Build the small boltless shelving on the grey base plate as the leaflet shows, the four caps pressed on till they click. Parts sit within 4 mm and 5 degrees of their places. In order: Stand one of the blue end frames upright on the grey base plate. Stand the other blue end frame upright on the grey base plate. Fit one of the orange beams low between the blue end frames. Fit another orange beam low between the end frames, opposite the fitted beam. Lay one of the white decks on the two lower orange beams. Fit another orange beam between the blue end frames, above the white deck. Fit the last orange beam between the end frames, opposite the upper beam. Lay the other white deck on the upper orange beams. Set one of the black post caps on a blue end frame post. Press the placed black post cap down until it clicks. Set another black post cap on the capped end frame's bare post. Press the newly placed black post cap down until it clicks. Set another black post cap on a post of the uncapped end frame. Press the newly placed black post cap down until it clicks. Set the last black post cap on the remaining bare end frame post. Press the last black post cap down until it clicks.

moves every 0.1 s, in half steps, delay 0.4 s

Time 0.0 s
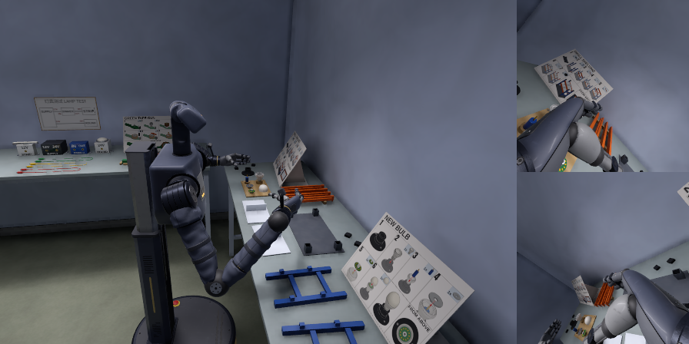C522 R526644543469505595595501531096t515488623i521606624m504606625r487607622l472604602e463699471 L477659676581505441441510420096t515512623i521394624m504394625r487393622l472396602e377693628

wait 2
Ri501500500r500489501l500498501
Ri502500500m501500500r500458494l502476507
Rm502500500r502436467l506446496
Rm502500500r503448447l507438468
Ri501500500r502476454l504461454
Rr501496475l502487462
Rr500500493l500501483
hold
R500494500r500500498 L500494500
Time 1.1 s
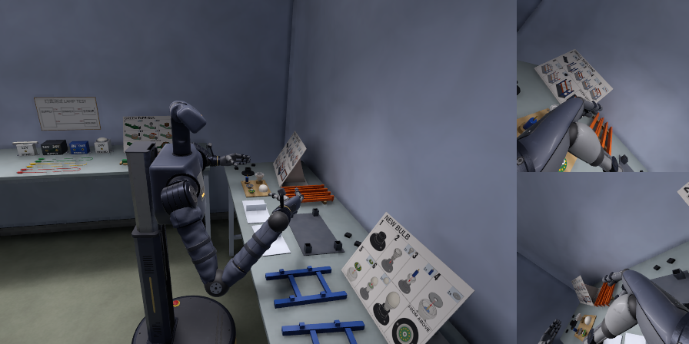C522 R526644543469505595595501531096t515488623i523606624m506606625r490540575l478538578e463699471 L476659676581505441441510420096t515512623i521394624m504394625r487393622l472396602e377693628

R500480500l501500499e500482500 L500480500e500482500
R500464500e500464500 L500464500e500464500
R499454498e502456499 L500454500e498456501
R499452498e504456499 L499452498e498456504
R500456500e503458500 L500456500e498458501
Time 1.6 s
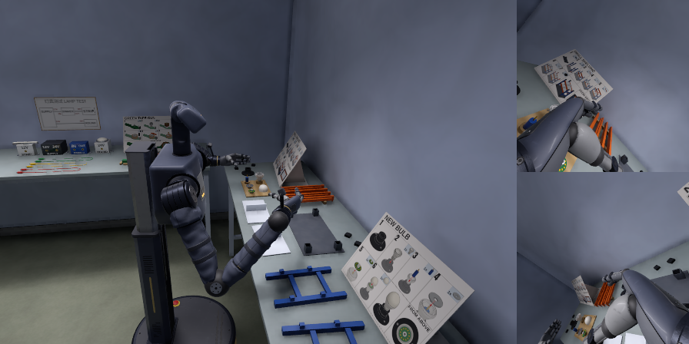C522 R526643543469505595595501531096t515488623i524605624m506606625r490540567l478539561e463697471 L477658676581505441441510420096t515512623i521394624m504394625r487393622l472396602e377692629

R501468502e496462501 L500468500e502462496
R500484500e491476501 L500484500e504476492
hold
R500500500
hold
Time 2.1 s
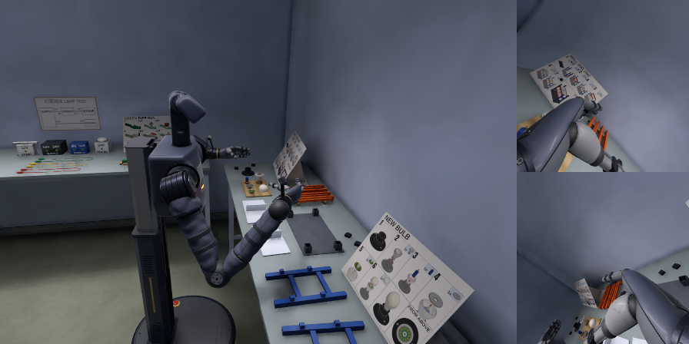C522 R526630543469505595595501531096t515488623i524605624m506606625r490540566l479539560e464686471 L477645676581505441441510420096t515512623i521394624m504394625r487393622l472396602e377680629

hold
R499502496493500500500t500502501i500496501m500498500
R497508490486502500500t500510501i500486501m500489500
R498514484478504501500t500511501i500486501m500488500
R497518482471504501500t500514501i500489500m500488500
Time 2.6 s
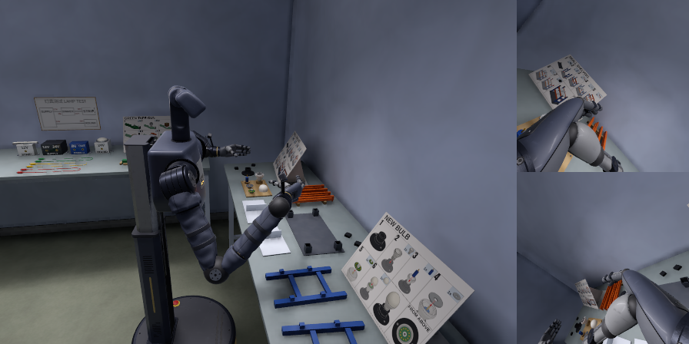C522 R526630543469505595595501531096t515488623i524605624m506606625r490540566l479539560e463685471 L477645676581505441441510420096t515512623i521394624m504394625r487393622l472396602e377679628

R496518481467504502500t500512500i500490500m500488500
R498518480465504503500t500512500i500489500m500488500
R499520481465504503500t500512500i500489500m500488500
R497522482464504501500t500512500i500489500m500488500
R497522482466506500500t500511500i500490500m500488500e519470474
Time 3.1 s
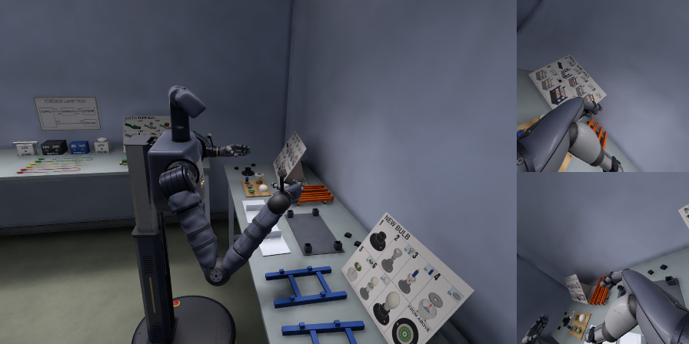C522 R525634540471523593596507528075t515501625i524590626m506593625r490540566l479539560e466679462 L477645676581505441441510420096t515512623i521394624m504394625r487393622l472396602e377679628

R499520481466506500500t500509500i500494500m500495500e519470479
R497522482464506501500t500502500i500496500m500495500e522468479
R500522483466508500500t500503500
R501522484466508500500t500503499i500497499m500497499l500500499
R500524486466508500500t501512497i499493498m500494498r500501498l500500498
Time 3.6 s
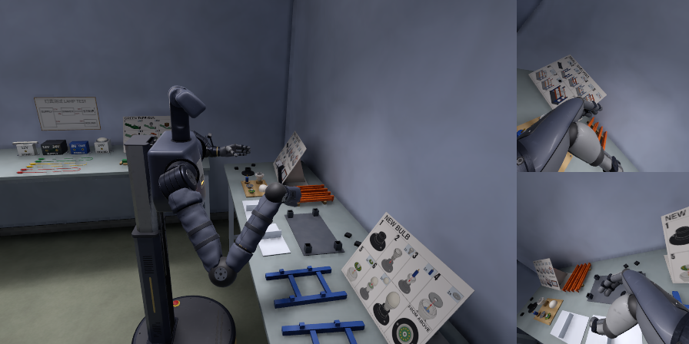C522 R525642534475554580597517518038t515520625i524572626m506573625r490540566l479539560e471670453 L477645676581505441441510420096t515512623i521394624m504394625r487393622l472396602e377679628

R498526484466508500500t500501500i500501500m500499500r500501500l500500499
R500528480467508499500i500502501
R504532475466508497500r500500501l500500501
R506540471465506493500
R508548463466504490500e488494484
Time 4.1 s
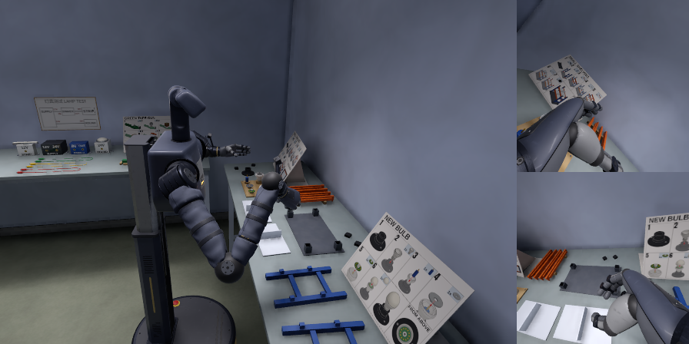C522 R525649529480576562598521505025t516527623i523567624m506568624r490540565l479539559e477662449 L477645676581505441441510420096t515512623i521394624m504394625r487393622l472396602e377679628

R511556453467502489500e474500474
R514564444470498485500e458498461
R516568437473496483500e444498452
R517570434478492483500e436494448
R516570430484490484500
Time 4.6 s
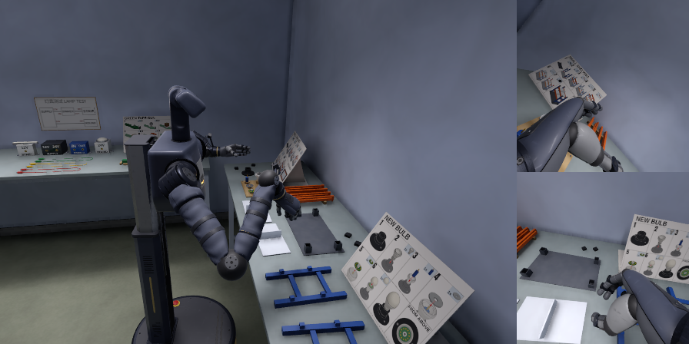C522 R527660519488593536599515493032t515523624i523570626m506570625r490540566l478539560e476659444 L477645676581505441441510420096t515512623i521394624m504394625r487393622l472396602e377679628

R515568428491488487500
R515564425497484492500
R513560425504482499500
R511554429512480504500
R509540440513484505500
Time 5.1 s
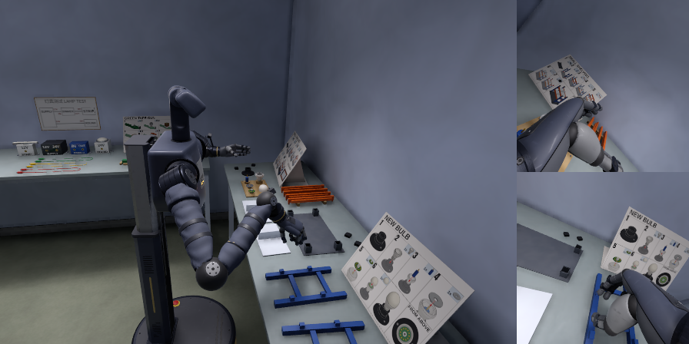C522 R532682498502599515600498500032t515523624i523570626m506570625r490540566l478539560e458655430 L477645676581505441441510420096t515512623i521394624m504394625r487393622l472396602e377679628

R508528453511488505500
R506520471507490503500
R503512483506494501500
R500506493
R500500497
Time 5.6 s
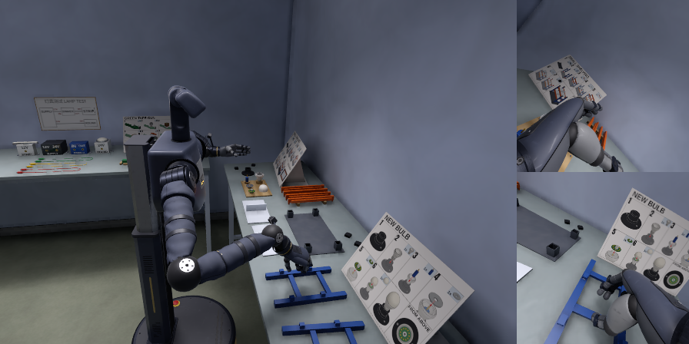C522 R535695481496597523599500516032t515523624i523570626m506570625r490540566l478539560e447644420 L477645676581505441441510420096t515512623i521394624m504394625r487393622l472396602e377679628

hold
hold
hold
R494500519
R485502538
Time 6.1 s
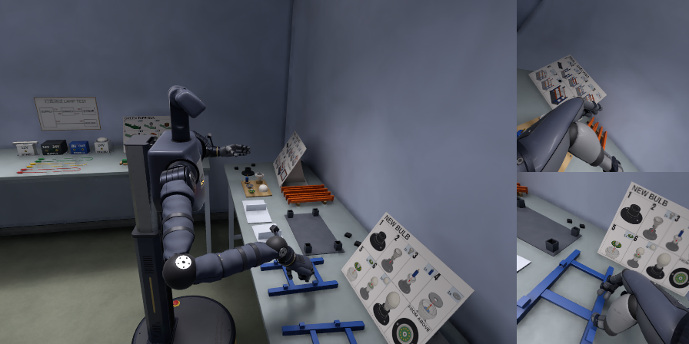C522 R535696479495597525598500518032t515523624i523570626m506570625r490540566l478539560e446643419 L477645676581505441441510420096t515512623i521394624m504394625r487393622l472396602e377679628

R480502551497500500500
R481504556
R485510545
R489520530
R494534516500498500500
R496542508e493528515
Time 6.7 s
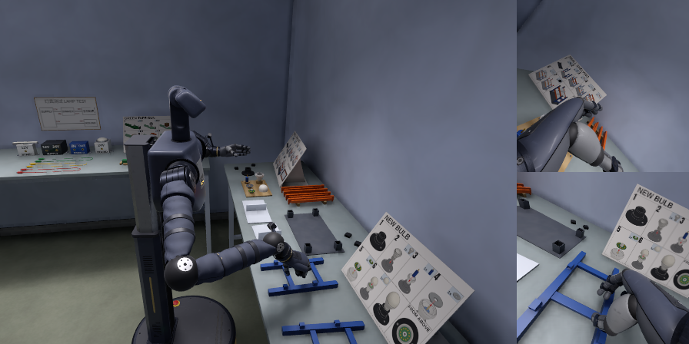C522 R532697489495597524598500518032t515523624i523570626m506570625r490540566l478539560e447647422 L477645676581505441441510420096t515512623i521394624m504394625r487393622l472396602e377679628

R498540504
R500532503
R501526502
R500518500
R500508500
